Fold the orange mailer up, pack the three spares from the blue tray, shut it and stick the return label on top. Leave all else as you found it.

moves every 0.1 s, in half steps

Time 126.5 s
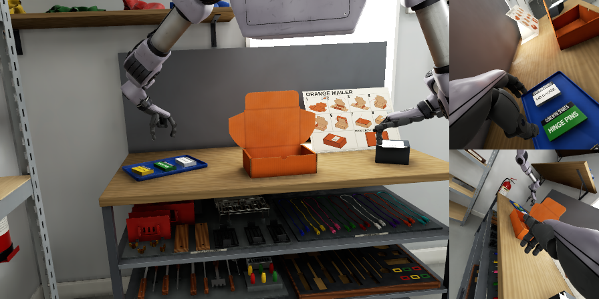C513 R636572547471595512412469536000t556604574i523578625m505573629r487574621l460602603e640528463 L434571619501600500417501444067t515494624i524412625m505412625r489460566l473463559e439500535

hold
hold
hold
hold
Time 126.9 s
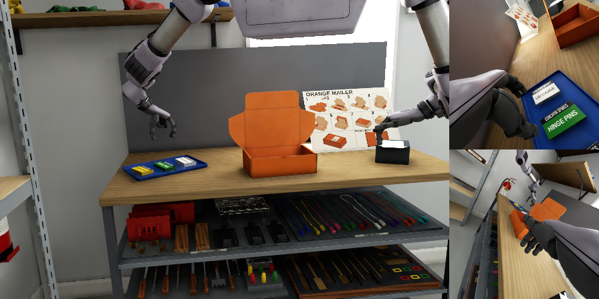C513 R636572547471595512412469536000t556604574i523578625m505573629r487574621l460602603e640528463 L434571618500600499417500444067t515494624i524412625m505412625r489460566l473463559e439500535

L504534476501498501500
L507568455501496501500
L510582446500494500500
L506574459
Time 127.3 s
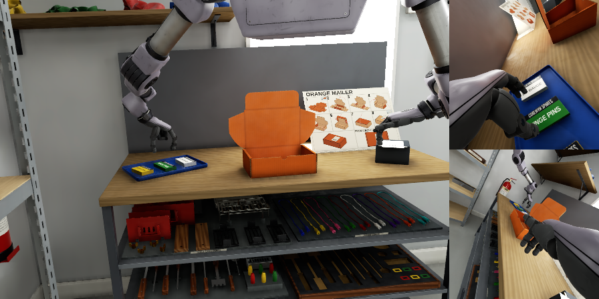C513 R636572547471595511412469536000t556604574i523578625m505573629r487574621l460602603e640528463 L435583611500600500419500442067t515494624i524412625m505412625r489460566l473463559e438504529

L504562479
L500556492
L500550500
L500546503
